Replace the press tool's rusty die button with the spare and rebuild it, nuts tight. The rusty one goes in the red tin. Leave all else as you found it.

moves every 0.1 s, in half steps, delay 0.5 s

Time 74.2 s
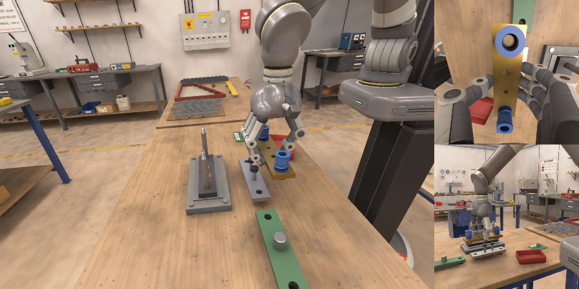C529 R537569361499600500400499493044t500465675i530532678m500532678r470532678e604443406

R516546497
R507532501
R501516502
R501512502t500524493i500487497m500487497r500487497
Rt500508498i500496499m500495499r500495499
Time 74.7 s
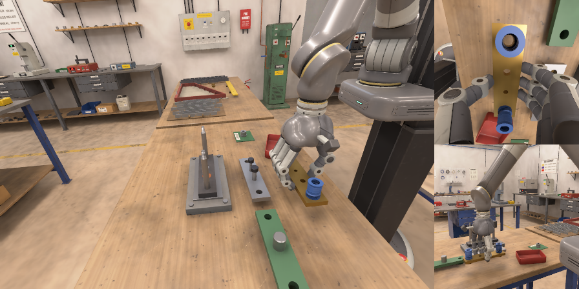C529 R553587356500600500400500493044t500465675i530532678m500532678r470532678e604446400

Rt500499500i500501500m500501500r500501500
Rt500498500i500502500m500502500r500502500
Rt500497500i500503500m500503500r500503500
Rt500496500i500504500m500504500r500504500
Rt500491500i500508500m500508500r500508500
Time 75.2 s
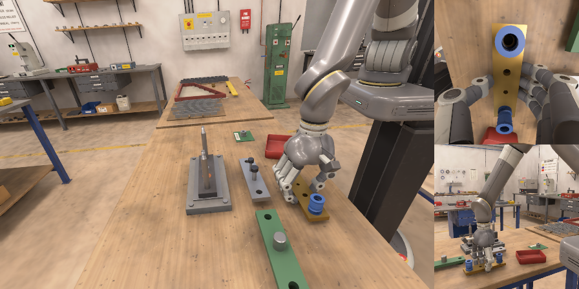C529 R554595356499600500400499493044t500465675i530532678m500532678r470532678e601449397

Rt500494500
hold
hold
hold
hold
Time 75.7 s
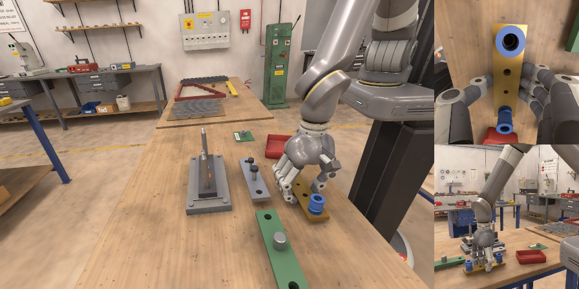C529 R554595356500600500400500493053t500461676i530537678m500537678r470537678e601449397

R500486500
R500468500
R498440501
R496420502
R486408504
R474408510
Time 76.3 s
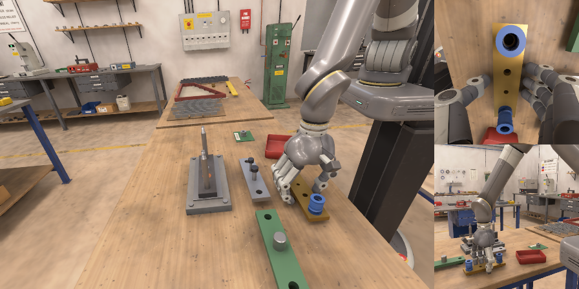C529 R554595356500600500400500493063t500456676i530542678m500542678r470542678e602448398

R456414514
R440422518
R425436520
R418448523
R413458526
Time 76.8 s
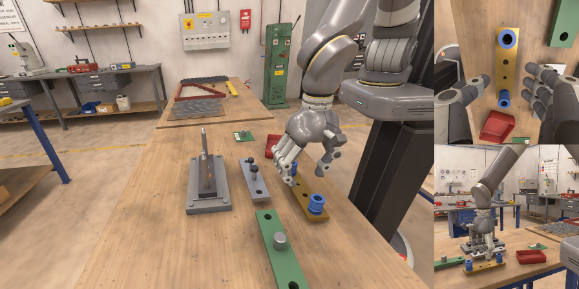C529 R552575357499600500400499493063t500456676i530542678m500542678r470543678e609440406

R409464528
R407472529
R406480527500500500500
R405492528
R405508528
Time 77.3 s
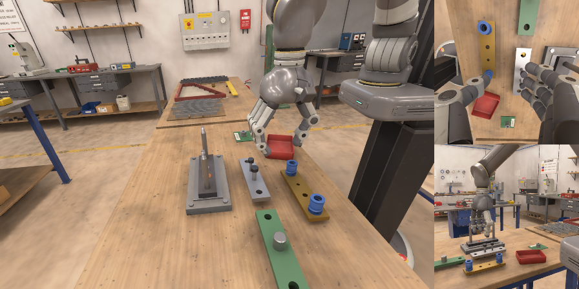C529 R533556362500600500400500493063t500456676i530542678m500542678r470543678e604441410

R413530526
R423552523
R440572518
R457588512
R475594508
